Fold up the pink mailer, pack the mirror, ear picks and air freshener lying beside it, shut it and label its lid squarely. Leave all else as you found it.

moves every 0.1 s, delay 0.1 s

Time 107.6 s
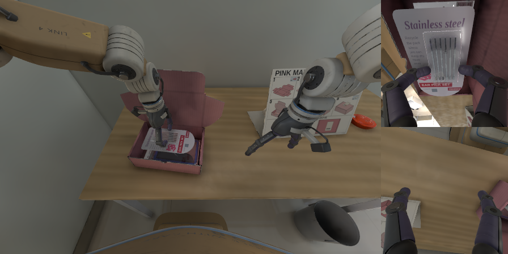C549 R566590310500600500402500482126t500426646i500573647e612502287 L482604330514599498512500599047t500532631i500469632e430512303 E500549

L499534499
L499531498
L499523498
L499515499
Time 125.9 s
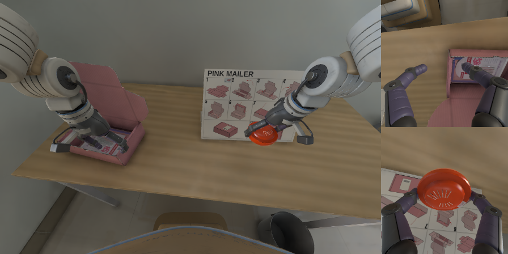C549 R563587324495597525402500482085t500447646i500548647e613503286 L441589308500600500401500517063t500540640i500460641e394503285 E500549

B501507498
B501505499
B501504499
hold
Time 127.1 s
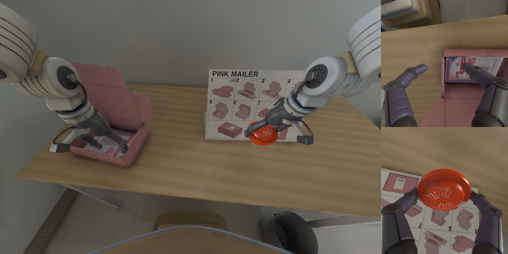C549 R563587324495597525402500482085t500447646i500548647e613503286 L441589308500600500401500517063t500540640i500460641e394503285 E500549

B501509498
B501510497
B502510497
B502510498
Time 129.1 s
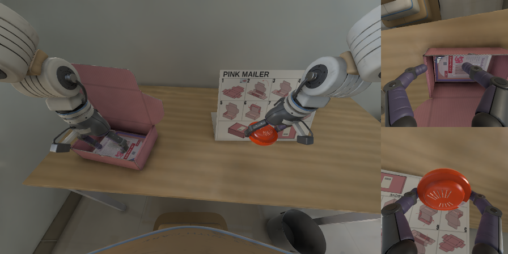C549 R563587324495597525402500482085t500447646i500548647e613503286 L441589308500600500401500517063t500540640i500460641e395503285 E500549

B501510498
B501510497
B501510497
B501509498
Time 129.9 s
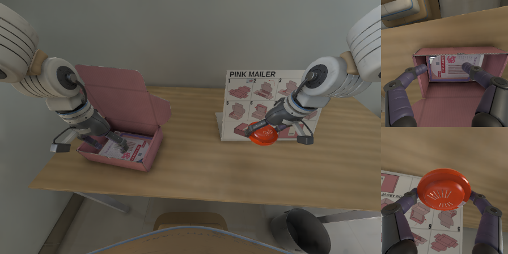C549 R563587324495597525402500482085t500447646i500548647e613503286 L441589308500600500401500517063t500540640i500460641e394503285 E500549

B501505499
B501503499
B500502500
hold
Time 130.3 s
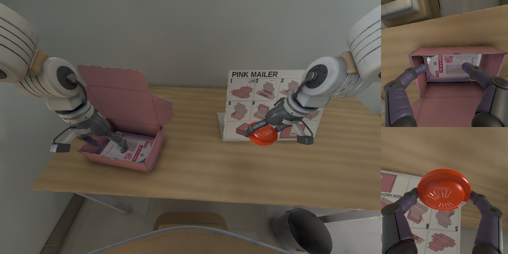C549 R563587324495597525402500482085t500447646i500548647e613503286 L441589308500600500401500517063t500540640i500460641e395503285 E500549

B500501500
B501503499
B501504498
B501506498
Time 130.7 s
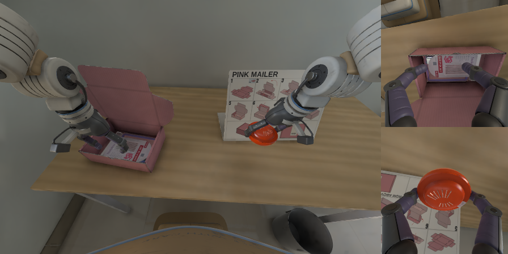C549 R563587324495597525402500482085t500447646i500548647e613503286 L441589308500600500401500517063t500540640i500460641e394503286 E500549

B501507499
B501508498
B501509498
B501510498
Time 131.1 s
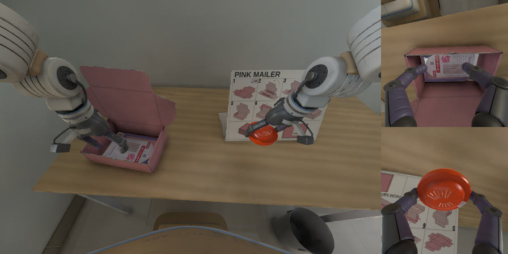C549 R563587324495597525402500482085t500447646i500548647e613503286 L441589308500600500401500517063t500540640i500460641e395503285 E500549

B501510497
B501510497
B501510498
B501509498
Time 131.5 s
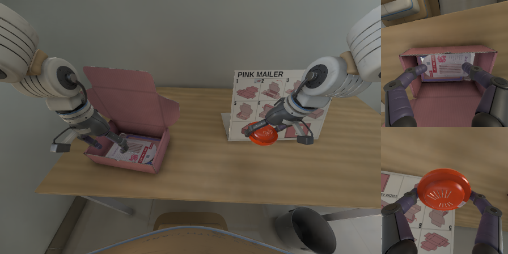C549 R563587324495597525402500482085t500447646i500548647e613503286 L441589308500600500401500517063t500540640i500460641e394503285 E500549

B501508498
B501508498
B501507498
B501505499
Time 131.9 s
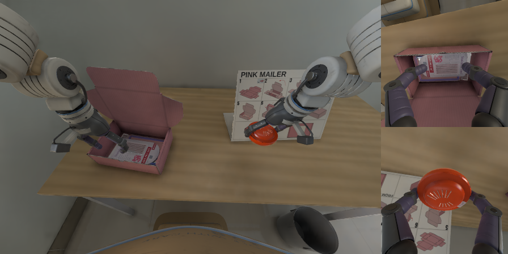C549 R563587324495597525402500482085t500447646i500548647e613503286 L441589308500600500401500517063t500540640i500460641e395503285 E500549

B501504499
hold
hold
B500501500
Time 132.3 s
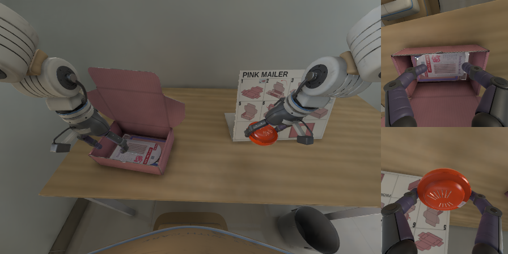C549 R563587324495597525402500482085t500447646i500548647e614503286 L441589308500600500401500517063t500540640i500460641e395503285 E500549

B500503499
B500505499
B501506499
B501507498
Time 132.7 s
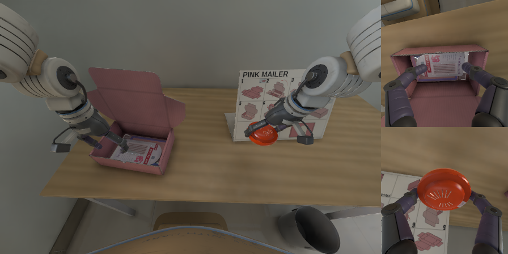C549 R563587324495597525402500482085t500447646i500548647e613503286 L441589308500600500401500517063t500540640i500460641e394503286 E500549

B501509498
B501510498
B502510497
B502509497
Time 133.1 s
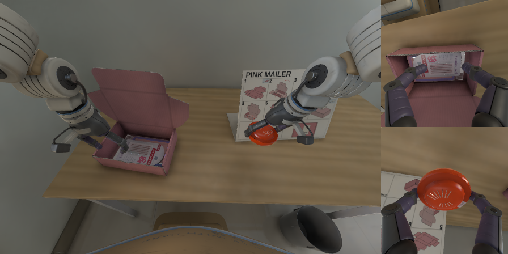C549 R563587324495597525402500482085t500447646i500548647e613503286 L441589308500600500401500517063t500540640i500460641e394503285 E500549

B501509498
B501509498
B501508498
B501507498
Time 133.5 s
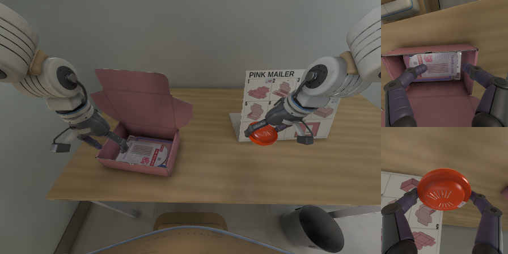C549 R563587324495597525402500482085t500447646i500548647e613503286 L441589308500600500401500517063t500540640i500460641e395503285 E500549

B500505499
B500503499
B500502500
hold
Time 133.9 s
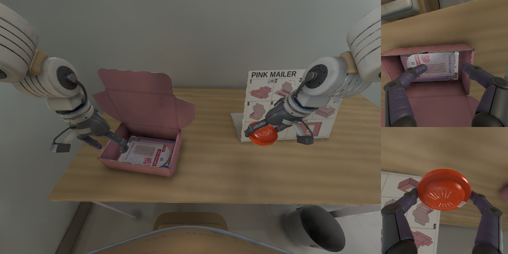C549 R563587324495597525402500482085t500447646i500548647e614503286 L441589308500600500401500517063t500540640i500460641e395503285 E500549

B500502500
B500503500
B500505500
B499507500
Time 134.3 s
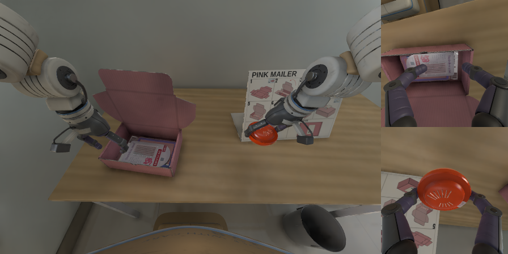C549 R563587324495597525402500482085t500447646i500548647e613503286 L441589308500600500401500517063t500540640i500460641e394503285 E500549

B499508500
B499508500
B499509500
B499510500
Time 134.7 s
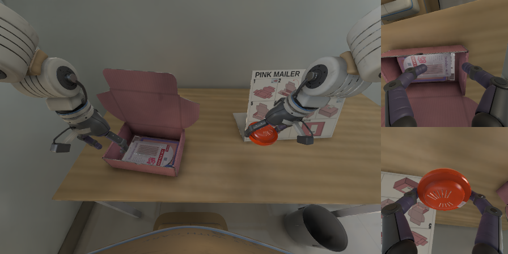C549 R563587324495597525402500482085t500447646i500548647e613503286 L441589308500600500401500517063t500540640i500460641e394503285 E500549

B500510500
B500510500
B499509500
B499509500
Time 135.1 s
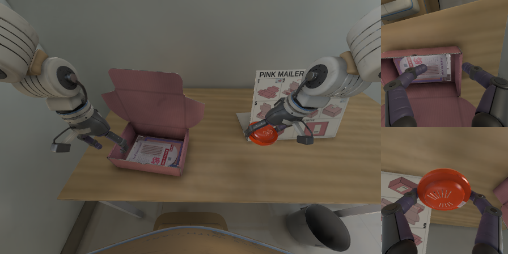C549 R563587324495597525402500482085t500447646i500548647e613503286 L441589308500600500401500517063t500540640i500460641e394503285 E500549

B499508500
B499507500
B500506500
B500504500
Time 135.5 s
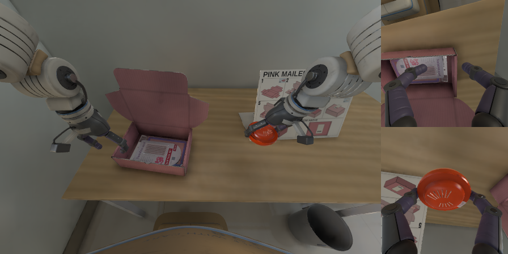C549 R563587324495597525402500482085t500447646i500548647e614503286 L441589308500600500401500517063t500540640i500460641e395503285 E500549

B500502500
hold
B500502500
B499503500
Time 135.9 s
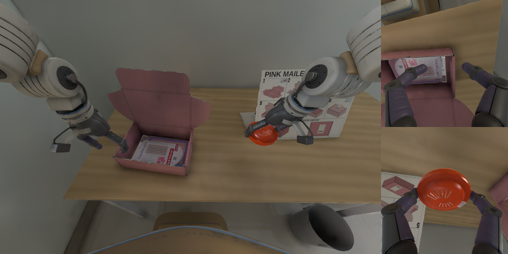C549 R563587324495597525402500482085t500447646i500548647e613503286 L441589308500600500401500517063t500540640i500460641e394503285 E500549

B499504500
B500505500
B500506500
B499508500
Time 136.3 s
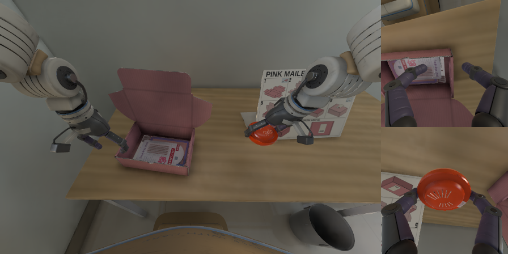C549 R563587324495597525402500482085t500447646i500548647e613503286 L441589308500600500401500517063t500540640i500460641e394503285 E500549

B499509500
B499509500
B499509500
B499510500
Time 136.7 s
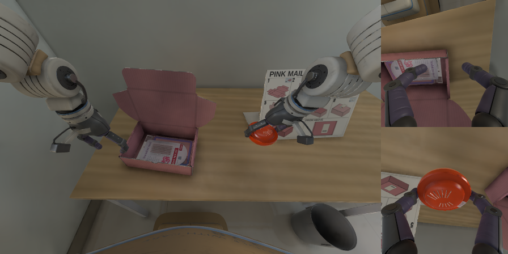C549 R563587324495597525402500482085t500447646i500548647e613503286 L441589308500600500401500517063t500540640i500460641e394503285 E500549

B499510500
B499510500
B500509500
B500508500
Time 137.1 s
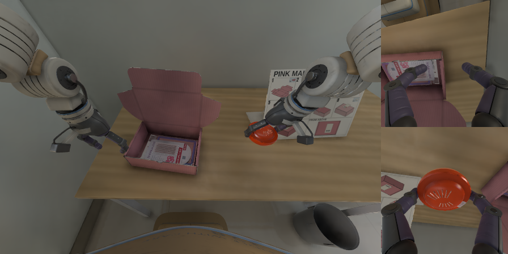C549 R563587324495597525402500482085t500447646i500548647e614503286 L441589308500600500401500517063t500540640i500460641e395503285 E500549

B499507500
B499506500
B500504500
hold
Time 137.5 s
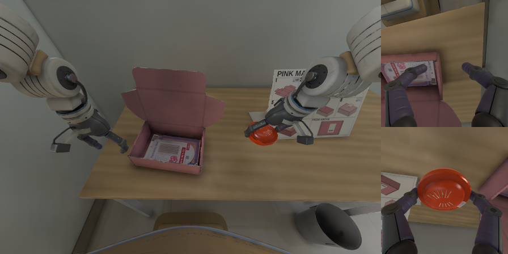C549 R563587324495597525402500482085t500447646i500548647e613503286 L441589308500600500401500517063t500540640i500460641e395503285 E500549

B500501500
B500502500
B499504500
B499507500
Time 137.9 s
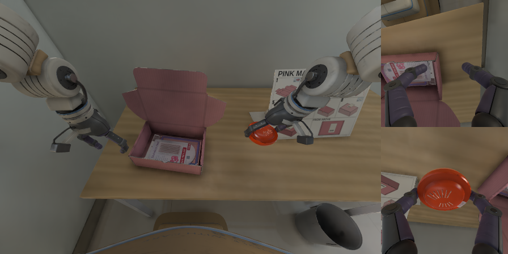C549 R563587324495597525402500482085t500447646i500548647e613503286 L441589308500600500401500517063t500540640i500460641e394503285 E500549

B499508500
B499508500
B500507500
hold
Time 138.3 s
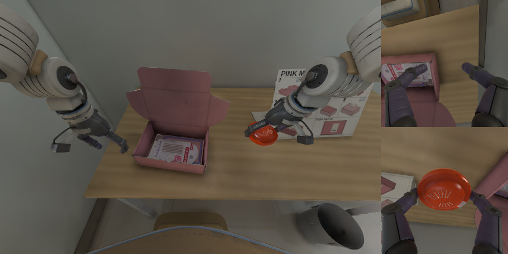C549 R563587324495597525402500482085t500447646i500548647e614503286 L441589308500600500401500517063t500540640i500460641e395503285 E500549

hold
hold
hold
hold
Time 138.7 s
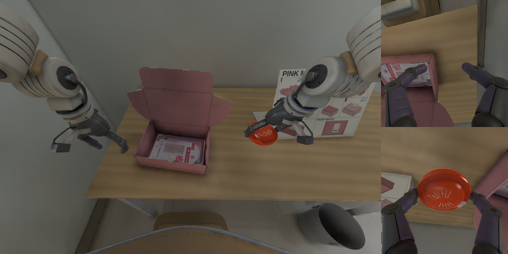C549 R563587324495597525402500482085t500447646i500548647e613503286 L441589308500600500401500517063t500540640i500460641e394503285 E500549

hold
R476501492500494500500 L499482518494489484500t500496497i500510490
R452503487500488500500 L498466537487477468500t500489490i500512490
R442503492500485500500 L494462544485473462500t500491496i500503500
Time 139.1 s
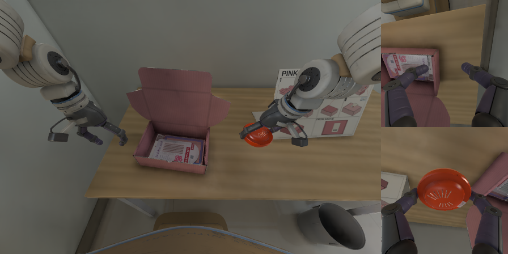C549 R556588322494597525403500476085t500447646i500548647e610502288 L441584314516599495401516505055t500537639i500466636e390505283 E500549

R440504498500484500500e453498521 L495461545485473461500t500503501i500501497
R444505504500483500500e453501518 L498462543486473463500t500499498i500501497
R444506507500482501500e454506516 L501462542484473463500t500496494i500501495
R445505509500482501500 L505467538478475466500t500497494i500502498
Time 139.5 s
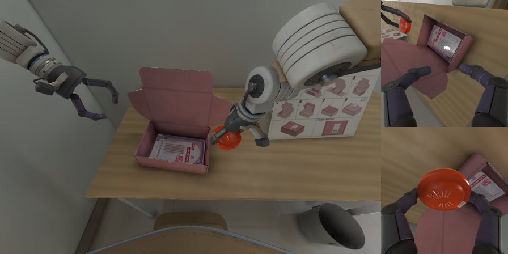C549 R528591322488597521413500450085t500447646i500548647e586502298 L442565336575566494439565454044t500531633i500470631e381518281 E500549

R446505511501481501500 L510472535471477469500t500499497i500502499
R445506510501480501500 L516479531464481473500
R448505508501482501500 L520485525460487477500t500499500
R450504502501484501500 L524488522458489478500t500497500i500501500e533525529
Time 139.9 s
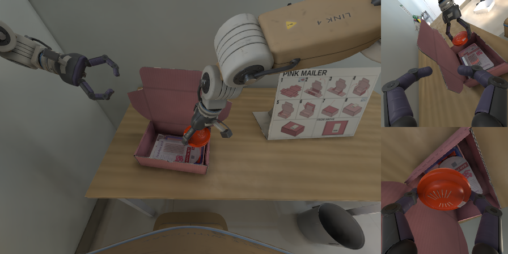C549 R506594326483597518429500430085t500447646i500548647e571505301 L447555348595532495479551417042t500530630i500472630e386526288 E500549

R456503497501486501500 L524490519460491480500t500498500e530526523
R473501497501492501500 L515494510474494487500t500499500e520518514
hold
L504498498
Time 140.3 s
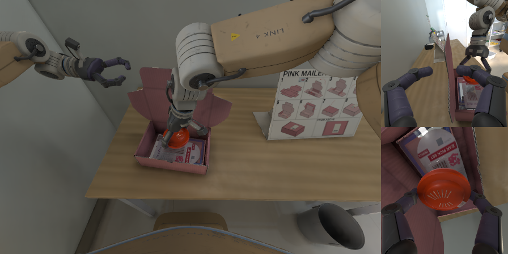C549 R490596325480597515441500419085t500447646i500548647e555509300 L453552356600507497496511401039t500528630i500472630e397535298 E500549

R502498499 L503498498500500500500
hold
hold
hold
hold
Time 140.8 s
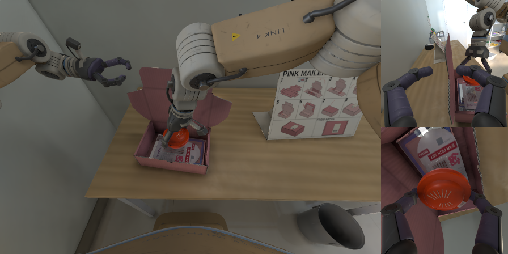C549 R490595326479597515441500419085t500447646i500548647e555509300 L454552356600507497496510401039t500528630i500472630e398535298 E500549

R502498499 L503498496
R503498499 L504498495
hold
hold
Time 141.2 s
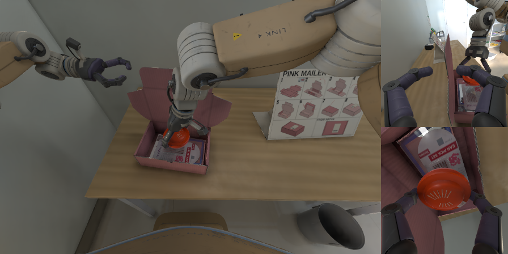C549 R491595326479597515441500419085t500447646i500548647e555509300 L454552355600507497496510401039t500528630i500472630e397535298 E500549

hold
R502510504
R503522509
R502528507
R502529503e494518505
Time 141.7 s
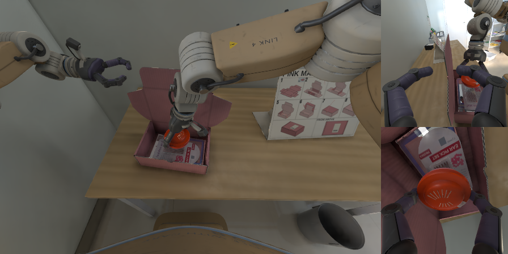C549 R491602328479597515441500419085t500447646i500548647e554515302 L454552355600507497496510401039t500528630i500472630e397535298 E500549

R502527499
R501523498 L502498497
R501517498
R501511499
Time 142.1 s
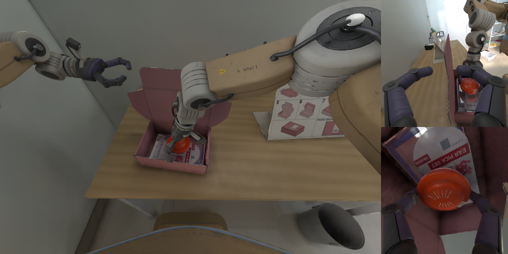C549 R491613329479597515441500419085t500447646i500548647e553520303 L454552355600507497496510401039t500528630i500472630e397535298 E500549

R502505499
hold
hold
hold
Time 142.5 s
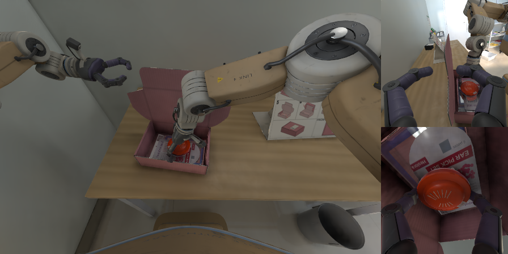C549 R491616329479597515441500419087t500446646i500549647e553522304 L454552355600507497496510401039t500528630i500472630e397535298 E500549

R501499499t500507500i500488500
Rt500499500i500500501
Rt500498500i500502500
Rt500496500i500504500
Rt500491500i500511500
Ri500511500
Rt500496500i500507500
Rt500501500i500502499
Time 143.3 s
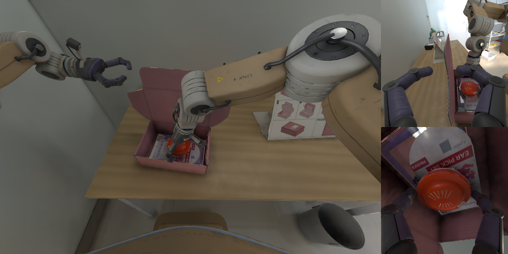C549 R491616329479597515441500419107t500437646i500560647e553522304 L454552355600507497496510401039t500528630i500472630e397535298 E500549

hold
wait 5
R501487499
R501467499
R504453496500500501500
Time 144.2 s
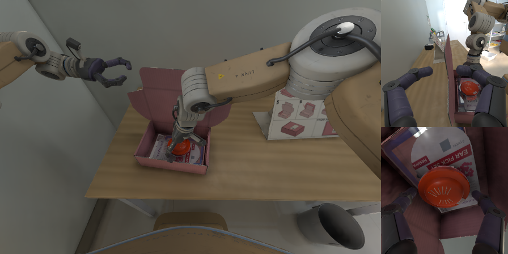C549 R491613329479597515441500419105t500439646i500560646e553521304 L454552355600507497496510401039t500528630i500472630e397535298 E500549

R509448492501498502500
R522453492502495506500e539469495
R542463494504490511500
R557468494506487514500
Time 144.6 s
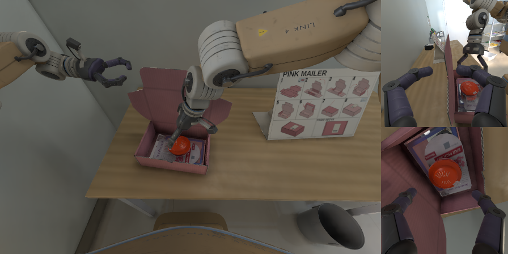C549 R498592327472594517446499416105t500439646i500560646e564508301 L454552355600507497496510401039t500528630i500472630e398535298 E500549

R560471494506486515500
R559471495506486516500
R559472495506485516500
R559473495506485515500e576523454
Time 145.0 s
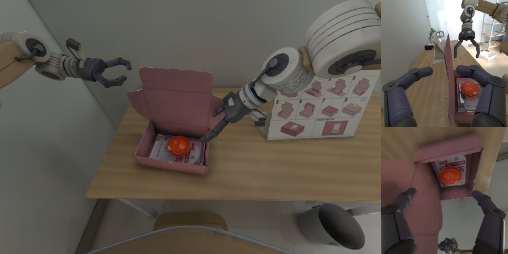C549 R522579325447583517465497407105t500439646i500560646e605507294 L454552355600507497496510401039t500528630i500472630e397535298 E500549

R558473496505486515500e560524452
R548478507505488513500e539521465
R530488525504492509500
R513496538501495505500
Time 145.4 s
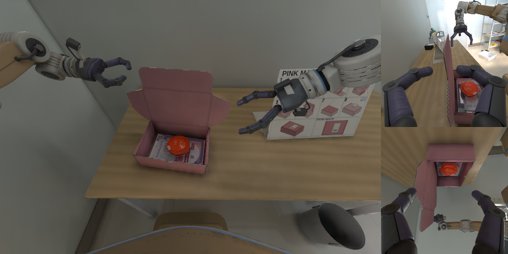C549 R543569328429569512483500401105t500439646i500561646e631516276 L454551356600507497496511401039t500528630i500472630e396535298 E500549

R501501543500498502500
R497503533
R498501515
hold
